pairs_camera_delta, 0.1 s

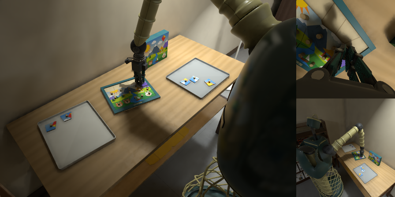R -51 -113 1291, 0 72 69, 51 -60 62, 11. Base. Camera 859, 0 -72 -69

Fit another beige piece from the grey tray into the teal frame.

position x=+2 y=+3 z=+2 rotation rx=+0.1 ry=-0.1 rz=+0.1 grip=-11
